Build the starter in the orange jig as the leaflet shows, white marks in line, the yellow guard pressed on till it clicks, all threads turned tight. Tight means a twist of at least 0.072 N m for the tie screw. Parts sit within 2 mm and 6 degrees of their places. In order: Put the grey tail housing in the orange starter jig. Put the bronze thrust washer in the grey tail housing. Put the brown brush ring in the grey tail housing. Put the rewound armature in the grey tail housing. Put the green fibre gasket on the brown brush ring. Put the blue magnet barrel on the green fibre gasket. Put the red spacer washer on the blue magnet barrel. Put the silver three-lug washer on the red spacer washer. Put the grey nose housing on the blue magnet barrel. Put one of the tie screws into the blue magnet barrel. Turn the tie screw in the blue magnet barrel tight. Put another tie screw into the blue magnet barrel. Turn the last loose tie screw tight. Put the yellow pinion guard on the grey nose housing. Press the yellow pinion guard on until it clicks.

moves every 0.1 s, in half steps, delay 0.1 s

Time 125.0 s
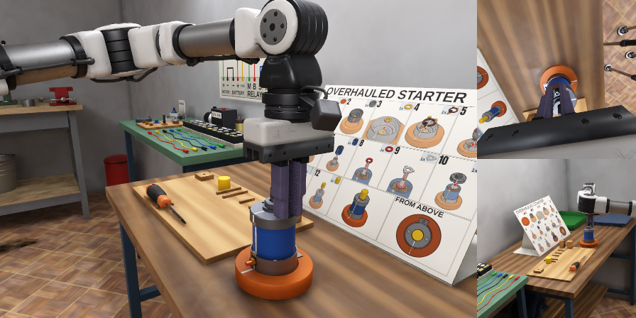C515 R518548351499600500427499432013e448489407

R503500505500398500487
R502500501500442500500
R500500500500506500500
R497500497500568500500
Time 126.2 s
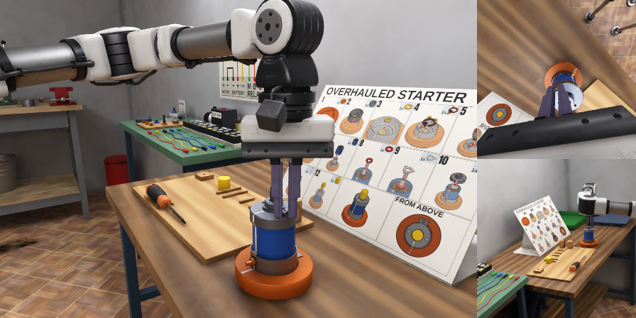C515 R517548350500600500400500504008e448491408

R506500502500392500500
R506500502499376502500e504492495
R506500505499374502500
R506500505499374502500
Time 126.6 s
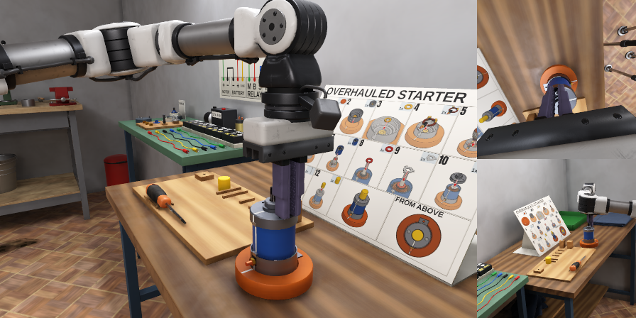C515 R518548351500600500427499432013e448489407

R503500505500400500487
R502500501500442500500
R500500500500504500500
R497500497500568500500
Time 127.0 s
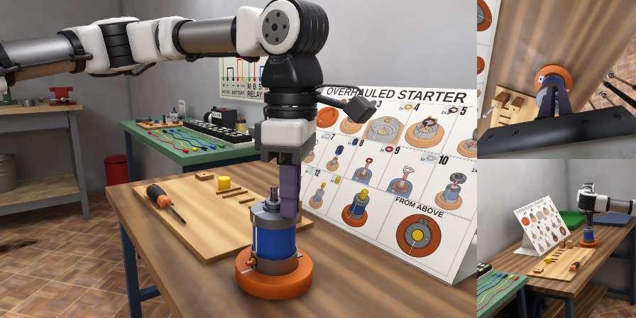C515 R519548351500600500456499410008e448487407

R495500496501610498500
R494500495501624498500
R493500496501624498500
R493500496500624500500
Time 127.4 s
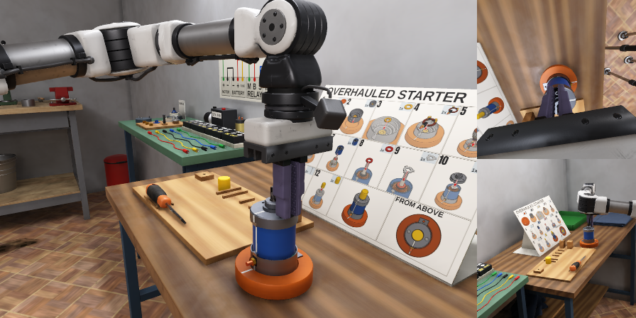C515 R518548350500600500407500463008e448490408

R493500499500602500510
R496500499502558501505
R500500500500496500500
R504500501500432500500
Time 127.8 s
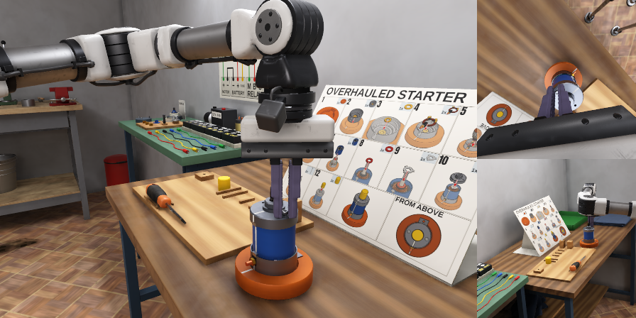C515 R517548350500600500400500499018e448491408

R506500502499392502500
R506500502499376502500
R506500502499374502500e498488499
R505500504500374500500
